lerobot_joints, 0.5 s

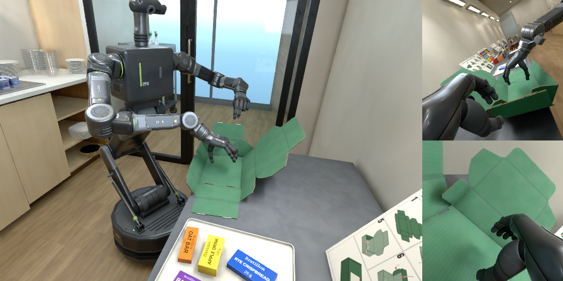R joints 65 30 -79 93 41 -43 32, 550 -7 62, 19 13 -97, 74 63 23, 76, tips 15 2 125, 21 92 125, 4 92 125, -13 93 122, -28 94 107. L joints 9 67 -11 116 106 -37 -32, 432 234 164, 23 -47 -85, -63 59 -50, 30, tips 15 -24 124, 23 -69 125, 6 -69 125, -10 -41 66, -21 -39 60. Torso joints 299. Base. Camera 1058 -705 557, -57 69 -43, 75 66 5
{"right_j1.pos": 64.8, "right_j2.pos": 29.6, "right_j3.pos": -79.0, "right_j4.pos": 92.8, "right_j5.pos": 41.3, "right_j6.pos": -42.8, "right_j7.pos": 32.2, "right_grip.pos": 79, "right_thumb_x.pos": 15.0, "right_thumb_y.pos": 1.7, "right_thumb_z.pos": 124.7, "right_index_x.pos": 20.9, "right_index_y.pos": 92.4, "right_index_z.pos": 125.1, "right_middle_x.pos": 4.0, "right_middle_y.pos": 92.4, "right_middle_z.pos": 125.3, "right_ring_x.pos": -12.5, "right_ring_y.pos": 92.9, "right_ring_z.pos": 121.7, "right_little_x.pos": -27.6, "right_little_y.pos": 93.9, "right_little_z.pos": 107.5, "left_j1.pos": 9.2, "left_j2.pos": 66.5, "left_j3.pos": -11.4, "left_j4.pos": 115.5, "left_j5.pos": 106.2, "left_j6.pos": -37.4, "left_j7.pos": -32.1, "left_grip.pos": 31, "left_thumb_x.pos": 15.3, "left_thumb_y.pos": -24.4, "left_thumb_z.pos": 124.5, "left_index_x.pos": 23.3, "left_index_y.pos": -69.4, "left_index_z.pos": 125.0, "left_middle_x.pos": 6.4, "left_middle_y.pos": -69.2, "left_middle_z.pos": 125.4, "left_ring_x.pos": -9.9, "left_ring_y.pos": -40.6, "left_ring_z.pos": 65.8, "left_little_x.pos": -21.4, "left_little_y.pos": -39.1, "left_little_z.pos": 59.6, "t1.pos": 298.6, "forward.pos": 0.0, "left.pos": 0.0, "turn_left.pos": 0.0}

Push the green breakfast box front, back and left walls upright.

{"right_j1.pos": 70.1, "right_j2.pos": 23.6, "right_j3.pos": -83.0, "right_j4.pos": 80.5, "right_j5.pos": 58.7, "right_j6.pos": -47.9, "right_j7.pos": 19.5, "right_grip.pos": 79, "right_thumb_x.pos": 15.2, "right_thumb_y.pos": 1.4, "right_thumb_z.pos": 124.7, "right_index_x.pos": 20.8, "right_index_y.pos": 92.4, "right_index_z.pos": 125.1, "right_middle_x.pos": 4.0, "right_middle_y.pos": 91.8, "right_middle_z.pos": 125.3, "right_ring_x.pos": -12.5, "right_ring_y.pos": 92.8, "right_ring_z.pos": 121.7, "right_little_x.pos": -27.5, "right_little_y.pos": 93.9, "right_little_z.pos": 107.6, "left_j1.pos": 8.5, "left_j2.pos": 69.1, "left_j3.pos": -10.2, "left_j4.pos": 120.7, "left_j5.pos": 101.1, "left_j6.pos": -35.7, "left_j7.pos": -33.6, "left_grip.pos": 31, "left_thumb_x.pos": 15.4, "left_thumb_y.pos": -24.3, "left_thumb_z.pos": 124.5, "left_index_x.pos": 23.3, "left_index_y.pos": -69.5, "left_index_z.pos": 125.0, "left_middle_x.pos": 6.4, "left_middle_y.pos": -69.7, "left_middle_z.pos": 125.6, "left_ring_x.pos": -9.9, "left_ring_y.pos": -40.6, "left_ring_z.pos": 65.8, "left_little_x.pos": -21.5, "left_little_y.pos": -39.2, "left_little_z.pos": 59.3, "t1.pos": 297.8, "forward.pos": 0.0, "left.pos": -0.1, "turn_left.pos": 0.0}
